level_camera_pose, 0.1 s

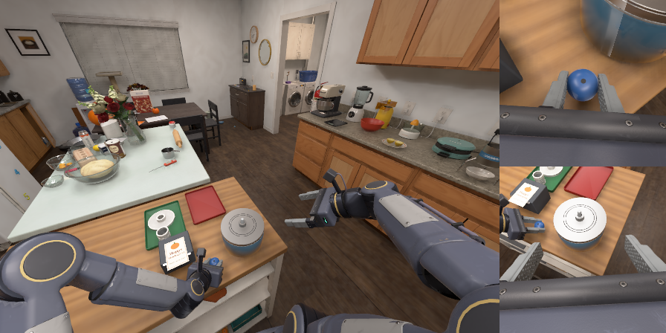R 148 411 376, -65 61 45, 54 -4 84, 110. L -138 693 355, 13 65 74, 98 0 -17, 38. Base. Camera 728, 0 56 83, 100 0 0
R537603344435561545554496584110 L465673339513565574598500483038 B500500500

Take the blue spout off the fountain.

L465676339513565574598500483028
